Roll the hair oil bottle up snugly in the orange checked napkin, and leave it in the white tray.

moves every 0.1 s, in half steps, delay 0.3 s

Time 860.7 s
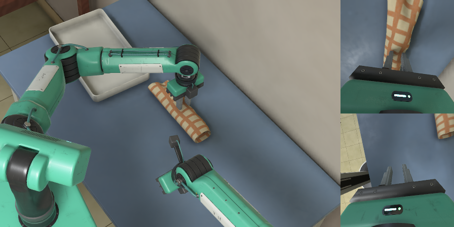C554 R511848445471587541582500558030e574780345 L527868523499600500582501558023e433824526

L530508520
L521502516
L511490509501500498529
L492470494
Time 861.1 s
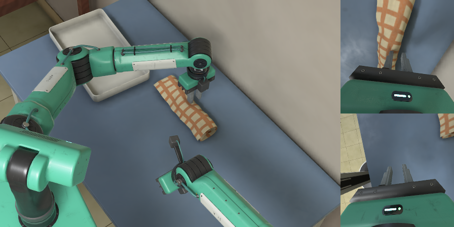C554 R511848445471587541582500558030e574780345 L535867528499600500582501558023e442824524

L473454479501500498540
L460462470500500500530
L460482470
L477494480
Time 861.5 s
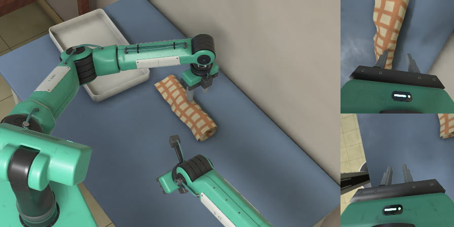C554 R511848446471587541582500558030e574780345 L537864530500600500581500558062e444823524

L492498491
hold
hold
L494514495e496498502
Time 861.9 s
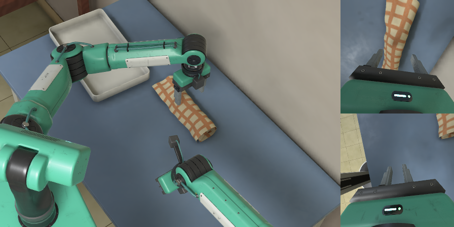C554 R511848445471587541582500558030e574780344 L530860526500600500581500558082e438822526

L489534491501500498497e490508500
L490550493
L495556494500500500497
L498552496
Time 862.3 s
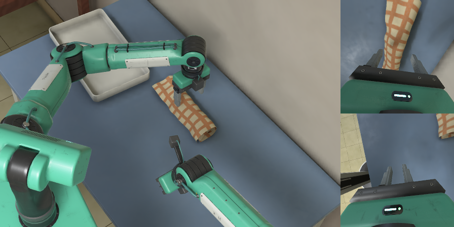C554 R511848445471587541582500558030e574780344 L530863525499600500582501558082e437822526

L500540497
L500522497
hold
L498496499501500498500
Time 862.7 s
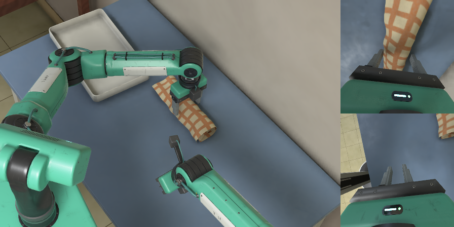C554 R511848445471587541582500558030e574780344 L529874524500600500582500558078e435826525

L498496499501500498492
hold
hold
L500496497500500500492
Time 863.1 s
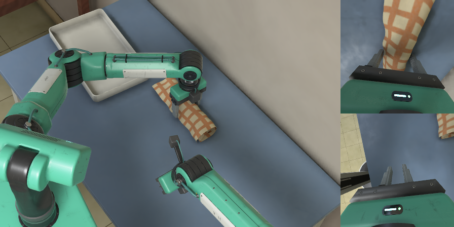C554 R511848445471587541582500558030e574780344 L529876524500600500582500558078e435827525

hold
L500498497500500500492
hold
L500498497500500500492
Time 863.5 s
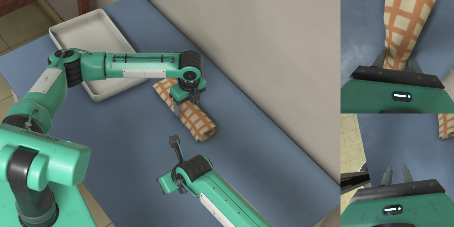C554 R511848445471587541582500558030e574780344 L529876524500600500582500558062e435827525

hold
L498496499502500501492
hold
hold
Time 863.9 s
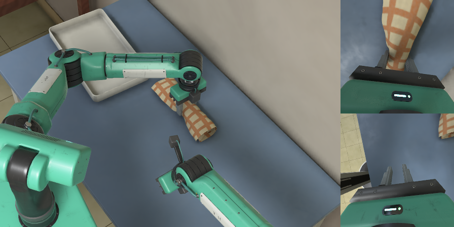C554 R511848445471587541582500558030e574780344 L529876524500600500582500558046e435827525

hold
L498498496500500500492
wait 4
L500476497
L498450499
L494418501
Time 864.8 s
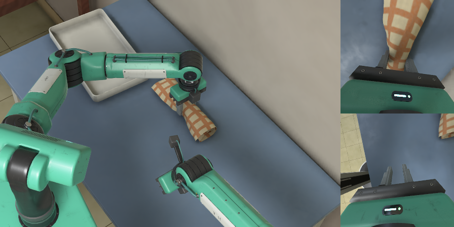C554 R511848445471587541582500558030e574780344 L529876524500600500582500558044e435827525

L484402508
L460414530e471460518
L434442553500502500500e444460520
L416470569
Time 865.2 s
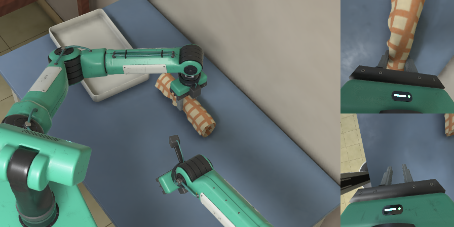C554 R511848445471587541582500558030e574780344 L529870525500600500582500558044e435824526

L412488571500502500500
L410496572500502500500
L411496573
L411496573500502500500
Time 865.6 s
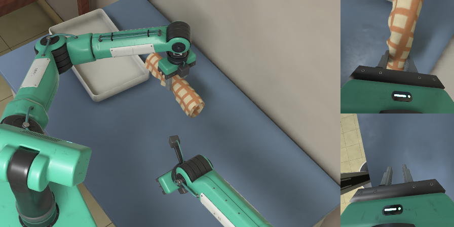C554 R511848445471587541582500558030e574780345 L517855535500600500582500557044e424816530

L411496573
L411496573502502501500
L411496573503502500500
L412496571
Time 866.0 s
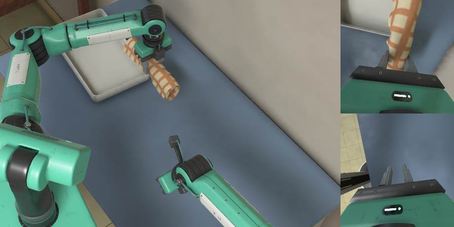C554 R511848445471587541582500558030e574780344 L498855551500600500583500556044e407811530

L411498573502502501500
L411498573
L416498569500502500500
L432498556501502498500
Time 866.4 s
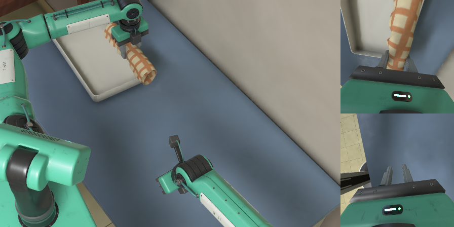C554 R511848445471587541582500558030e574780344 L480855567500600500584500555044e393805529

L451496538
L474496518
hold
hold
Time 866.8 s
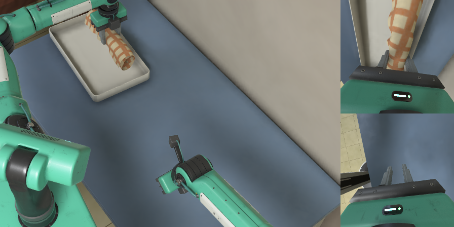C554 R511848445471587541582500558030e574780344 L463856582500600500584500554044e386800527

hold
hold
L500516497
L498538496
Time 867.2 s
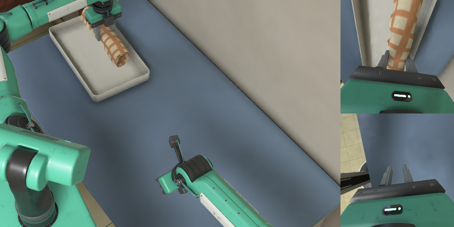C554 R511848445471587541582500558030e574780344 L460855584500600500585500553044e384799527

L496556492499502502500
L489558489
L476548482
L464534475
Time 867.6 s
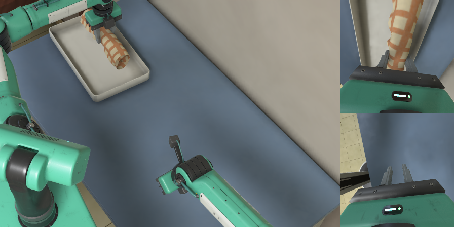C554 R511848445471587541582500558030e574780344 L460860584500600500585500553044e384799527

L461526472
L465524476
L486518489
L504510501
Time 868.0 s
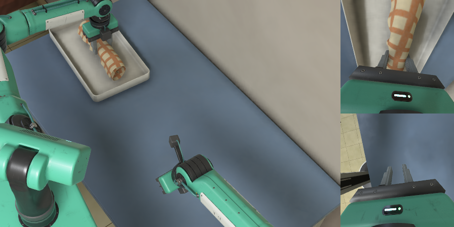C554 R511848445471587541582500558030e574780344 L455871581500600500585500553044e381798526

L510506503
hold
hold
hold
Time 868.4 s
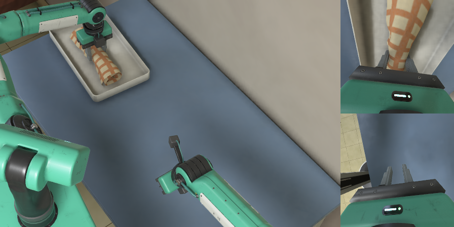C554 R511848445471587541582500558030e574780344 L452875579500600500585500553044e379796525

hold
hold
L500496497500500500522
hold
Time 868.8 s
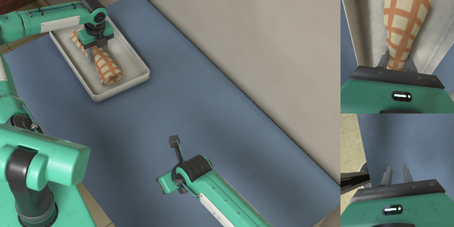C554 R511848445471587541582500558030e574780344 L452876579500600500585500553044e379796525

hold
hold
L498496499
L498484499
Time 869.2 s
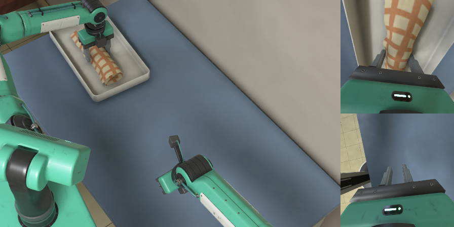C554 R511848445471587541582500558030e574780344 L452875579500600500585501553066e379796525

L500464497
L498438496
L498418493500500500505
L497408485
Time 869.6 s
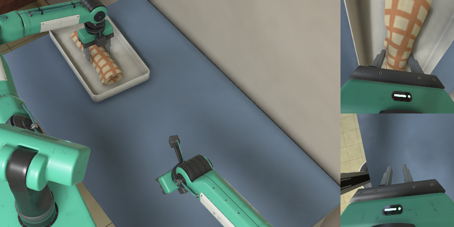C554 R511848445471587541582500558030e574780344 L452874579500600500585501553066e379796525

L497406478500500500510
L495410471
L496418466500500500503
L496436472
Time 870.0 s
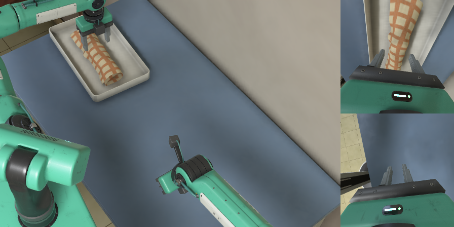C554 R511848445471587541582500558030e574780344 L452857578500600500585500553077e376792524

L499456479
L500476487
hold
hold
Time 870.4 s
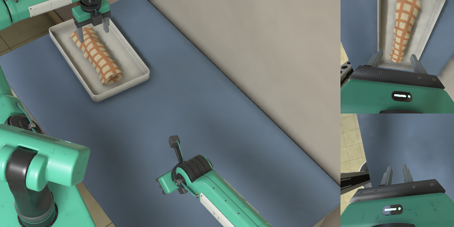C554 R511848445471587541582500558030e574780344 L452842572500600500585500553080e372786522

hold
hold
hold
hold
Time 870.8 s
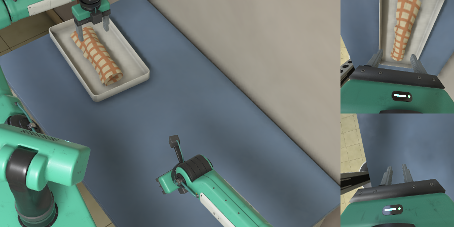C554 R511848445471587541582500558030e574780344 L452840572500600500585500553080e372786522

hold
hold
hold
hold
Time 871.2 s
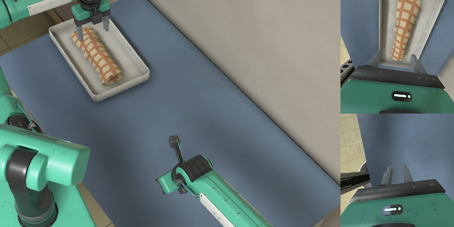C554 R511848445471587541582500558030e574780344 L452840572500600500585500553080e372786522

hold
hold
hold
hold
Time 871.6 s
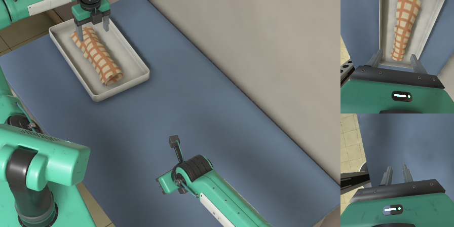C554 R511848445471587541582500558030e574780344 L452840572500600500585501553080e372786522

done
